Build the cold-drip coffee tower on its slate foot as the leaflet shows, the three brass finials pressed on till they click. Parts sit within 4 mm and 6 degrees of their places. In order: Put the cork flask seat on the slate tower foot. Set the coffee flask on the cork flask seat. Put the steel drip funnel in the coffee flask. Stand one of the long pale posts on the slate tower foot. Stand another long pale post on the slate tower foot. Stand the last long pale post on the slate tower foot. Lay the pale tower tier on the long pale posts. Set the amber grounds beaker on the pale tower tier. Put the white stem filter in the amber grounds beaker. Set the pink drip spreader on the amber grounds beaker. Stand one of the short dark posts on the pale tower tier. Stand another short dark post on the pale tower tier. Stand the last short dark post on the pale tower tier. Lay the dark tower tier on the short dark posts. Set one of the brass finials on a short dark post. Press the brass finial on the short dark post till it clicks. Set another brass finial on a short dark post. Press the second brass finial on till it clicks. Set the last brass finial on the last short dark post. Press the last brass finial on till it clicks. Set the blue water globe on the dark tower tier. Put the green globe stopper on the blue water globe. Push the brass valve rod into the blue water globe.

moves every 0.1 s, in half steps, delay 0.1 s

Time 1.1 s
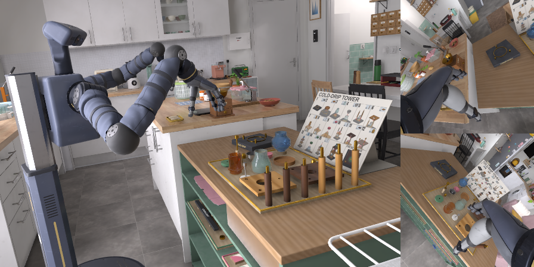C514 R504550528500600500581500558096t515488623i521606624m504606625r487607622l472604602e443554472 L478540663500600500419500442096t515512623i521394624m504394625r487393622l472396602e394521689

hold
B500500497
B500500489
B500500478
R500500497 B500500467
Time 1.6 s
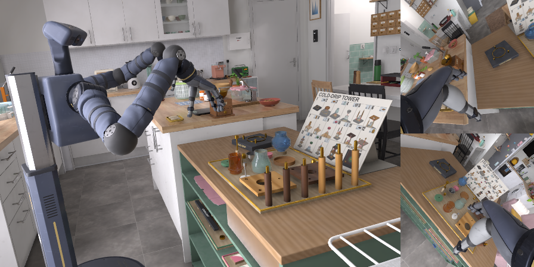C514 R503549525500600500582500557096t515488623i521606624m504606625r487607622l472604602e442554471 L480540661500600500418500443096t515512623i521394624m504394625r487393622l472396602e396521689

R499500496 L502500496 B500500458
R499500496 B500500449
L500500497 B500500441
R499500498 B500500434
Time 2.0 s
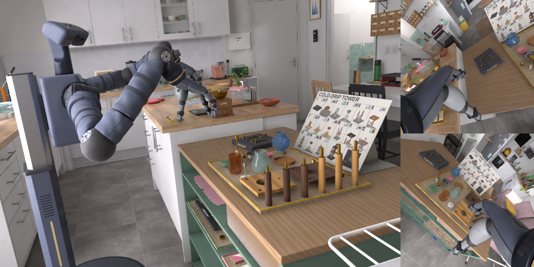C514 R494550505500600500589500545096t515488623i521606624m504606625r487607622l472604602e428555461 L491540642500600500411500455096t515512623i521394624m504394625r487393622l472396602e409521683

B500500428
L499498498 B500500424
B500500422
B500500421
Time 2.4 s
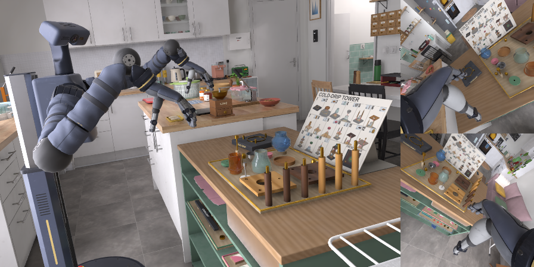C514 R476550476500600500597500524096t515488623i521606624m504606625r487607622l472604602e402555448 L502540611500600500403500476096t515512623i521394624m504394625r487393622l472396602e431521668

B500500421
B500500422
B500500426
B500500431
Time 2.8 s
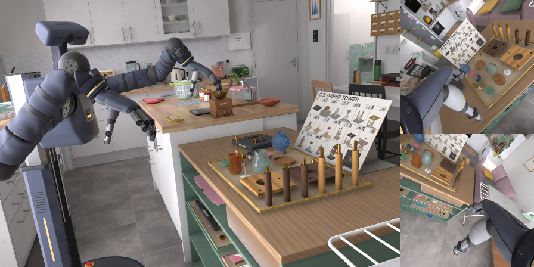C514 R449550450500600500600500501096t515488623i521606624m504606625r487607622l472604602e371555440 L506540575500600500400500499096t515512623i521394624m504394625r487393622l472396602e451521648

B500500437
B500500444
B500500452
B500500462
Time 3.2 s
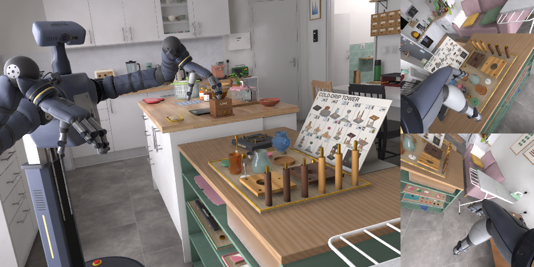C514 R424550435500600500598500482096t515488623i521606624m504606625r487607622l472604602e345555440 L504540547500600500402500518096t515512623i521394624m504394625r487393622l472396602e463521628

B500500472
R503498503 L501500504 B500500483
R504498505 L502500506 B500500493
B500500498
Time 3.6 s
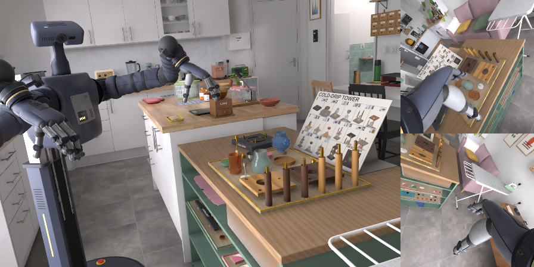C514 R414550430500600500597500475096t515488623i521606624m504606625r487607622l472604602e332555441 L501540536500600500403500525096t515512623i521394624m504394625r487393622l472396602e467521618

R501500502 B500500498
B500500497
B500500495
B500500493
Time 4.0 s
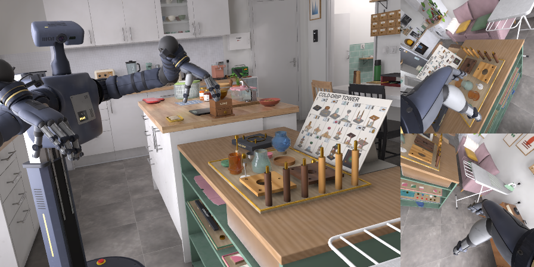C514 R413549430500600500597500474096t515488623i521606624m504606625r487607622l472604602e331555441 L501540535500600500403500526096t515512623i521394624m504394625r487393622l472396602e468521617

B500500491
B500500490
B500500489
B500500488
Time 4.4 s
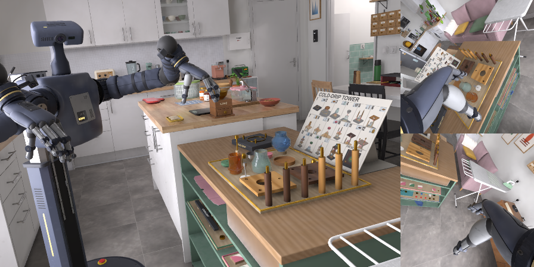C514 R409550429500600500596500472096t515488623i521606624m504606625r487607622l472604602e328555442 L500540531500600500404500528096t515512623i521394624m504394625r487393622l472396602e469521614

B500500487
B500500486
B500500485
B500500485
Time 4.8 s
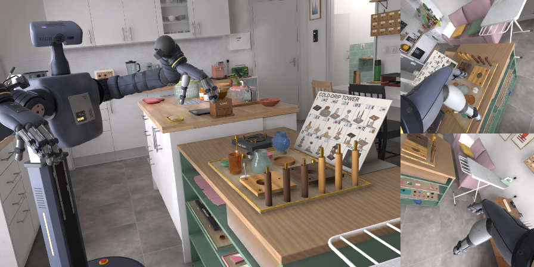C514 R403550426500600500595500468096t515488623i521606624m504606625r487607622l472604602e323555443 L498540526500600500405500532096t515512623i521394624m504394625r487393622l472396602e470521610

B500500484
B500500483
B500500482
B500500482
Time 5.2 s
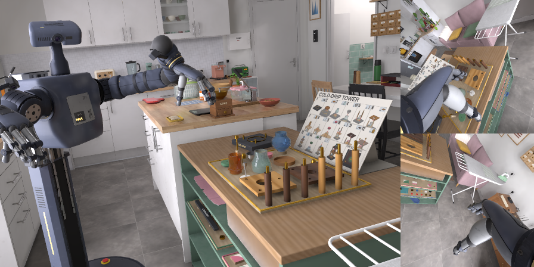C514 R396550424500600500593500463096t515488623i521606624m504606625r487607622l472604602e317555445 L496540518500600500407500537096t515512623i521394624m504394625r487393622l472396602e472521604

B500500483
B500500483
B500500483
B500500482
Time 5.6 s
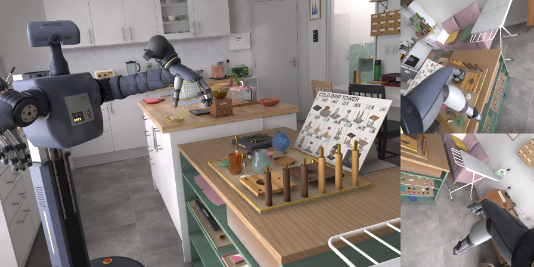C514 R388550422500600500591500458096t515488623i521606624m504606625r487607622l472604602e310555447 L492540511500600500409500542096t515512623i521394624m504394625r487393622l472396602e473521598

B500500483
B500500484
B500500485
B500500485
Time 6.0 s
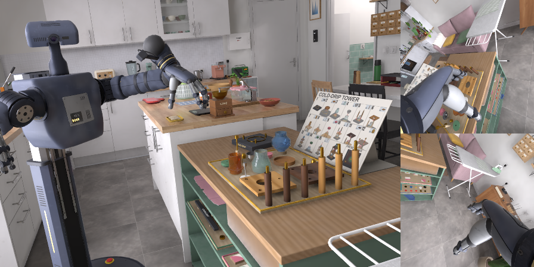C514 R380550421500600500589500454096t515488623i521606624m504606625r487607622l472604602e303555449 L489540504500600500411500546096t515512623i521394624m504394625r487393622l472396602e474521592

B500500486
B500500487
B500500488
B500500489
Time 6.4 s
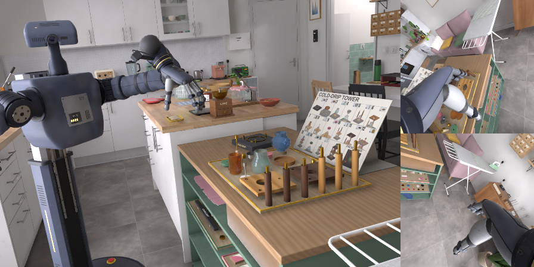C514 R373550420500600500587500450096t515488623i521606624m504606625r487607622l472604602e298555452 L486540499500600500413500550096t515512623i521394624m504394625r487393622l472396602e475521587

B500500491
B500500492
B500500494
B500500495
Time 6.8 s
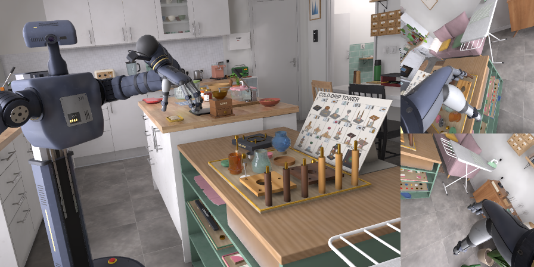C514 R369550419500600500585500448096t515488623i521606624m504606625r487607622l472604602e294555453 L484540495500600500415500552096t515512623i521394624m504394625r487393622l472396602e475521583

B500500497
hold
hold
hold
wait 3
